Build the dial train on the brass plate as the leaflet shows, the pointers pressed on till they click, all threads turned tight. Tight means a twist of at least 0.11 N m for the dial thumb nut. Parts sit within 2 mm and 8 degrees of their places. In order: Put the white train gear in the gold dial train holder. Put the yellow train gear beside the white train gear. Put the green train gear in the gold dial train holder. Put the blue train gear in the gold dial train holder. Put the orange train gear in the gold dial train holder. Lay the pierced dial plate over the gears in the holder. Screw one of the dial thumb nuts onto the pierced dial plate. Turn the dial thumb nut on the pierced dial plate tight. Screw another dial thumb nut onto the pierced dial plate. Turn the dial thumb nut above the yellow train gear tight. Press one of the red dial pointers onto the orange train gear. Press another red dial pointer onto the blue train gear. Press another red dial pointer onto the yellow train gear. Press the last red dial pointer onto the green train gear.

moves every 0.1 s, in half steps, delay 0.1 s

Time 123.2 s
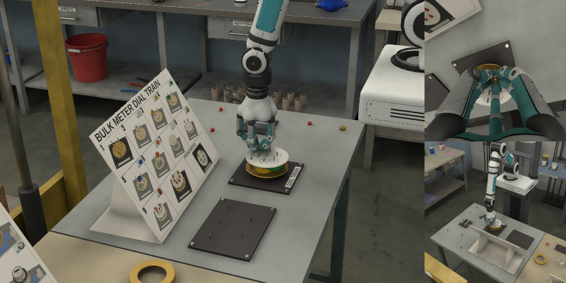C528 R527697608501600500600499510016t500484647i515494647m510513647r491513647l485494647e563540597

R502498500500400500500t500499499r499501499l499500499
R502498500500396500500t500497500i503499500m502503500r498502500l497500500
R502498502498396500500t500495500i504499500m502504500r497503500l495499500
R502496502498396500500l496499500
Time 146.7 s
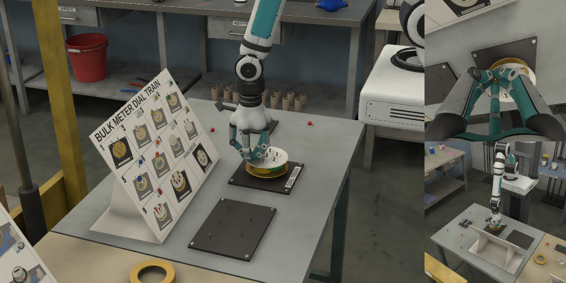C528 R522697595500600500600500502013t500486647i514495647m509512646r491511647l486495647e561540589

R504500499500454500500t500499500i501500500m501500500r500501500l499500500
R504500499500416500500m501500500r500501500
R502500502500396500500t500499499i500499499m501501499
R502500502500392500500i500499499r500501499l499500499
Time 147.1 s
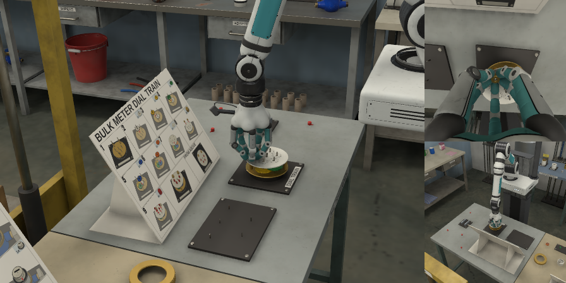C528 R522697595500600500586500551016t500484647i516495647m510513647r490512647l485495647e561540589

R502500502500394500500t500497500i502499500m502503500r498503500l497499500
R502498500500394500500t500495500i505498500m503504500r497505500l495499500
R502498500498394500500t500496500i504499500m502503500r498504500l496499500
R502498502498396500500t500498500m501501500r499502500
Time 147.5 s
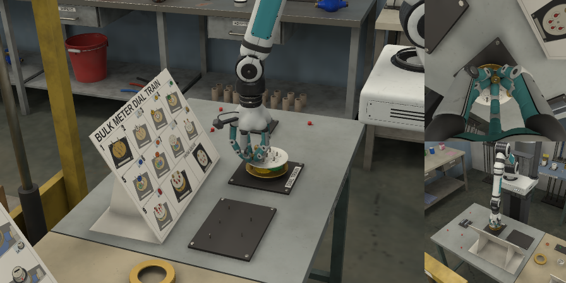C528 R522697595500600500523500597025t500480647i519493647m512516646r488516647l481494647e561540589

R502498502500396500500i501500500
R502498502500394500500
R502498500500394500500i499500500
R502498502500396500500
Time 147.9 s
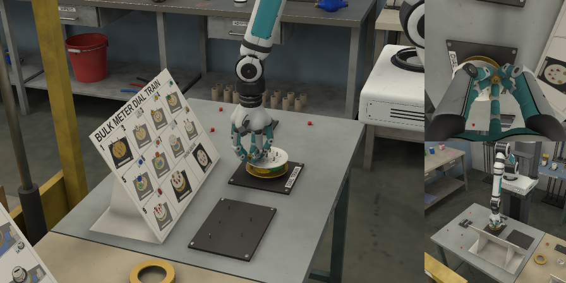C528 R522697595500600500439500580025t500479647i520493647m512516646r488517647l481494647e561540589

R502498502500396500500
R502498502500394500500
R502500502500394500500
R502500500500396500500
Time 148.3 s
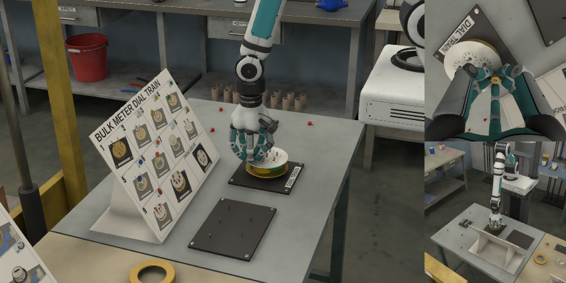C528 R522697595500600500401500513025t500479647i519493647m512516646r488517647l481494647e561540589

R502498500500396500500
R502498502500394500500
R502498502500394500500
R502498502500396500500
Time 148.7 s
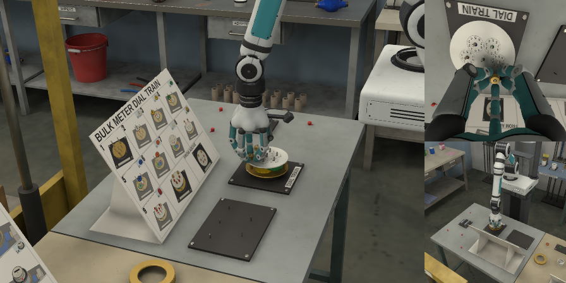C528 R522697595500600500415500447025t500479647i519493647m512516646r488517647l481494647e561540589

R502498500500396500500
R504498499500394500500
R504498501500394500500
R502498502500396500500
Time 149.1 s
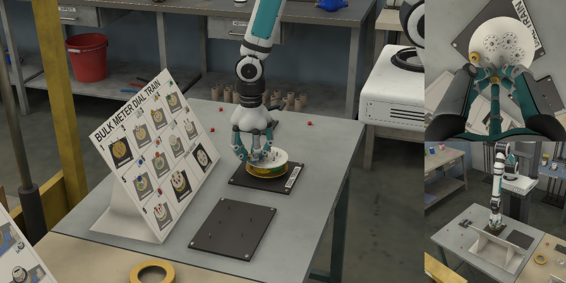C528 R522697595500600500478500402025t500479647i519493647m512516646r488517647l481494647e561540589

R502498502500396500500
R502498500500394500500
R502498500500394500500
R502498502500396500500
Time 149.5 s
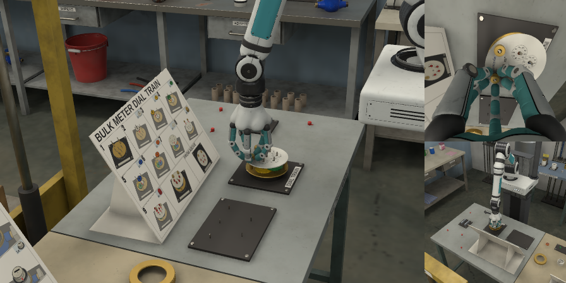C528 R522697595500600500554500416025t500479647i519493647m512516646r488517647l481494647e561540589

R502498502500396500500
R502498502500402500500
R502500502500438500500
R504500501500478500500
